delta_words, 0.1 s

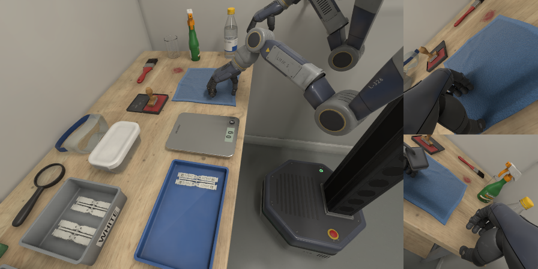R 207 346 824, -7 100 1, -97 -7 24, 33, tips 15 23 125, 21 71 125, 4 71 125, -12 72 122, -28 74 109. L 43 455 632, -1 100 1, 97 1 -26, 60, tips 16 -9 124, 21 -84 126, 4 -83 125, -13 -84 122, -27 -87 110. Camera 1332, -7 74 67, 99 10 0

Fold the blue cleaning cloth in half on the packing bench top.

R left 1 tipaway 0 close 1t500500500i500500500m500500500r500499500l500499500 L left 1 down 2 near 26 tipnear 1 ccw 1 close 12t499489499i500502499m500503499r500504500l500504500
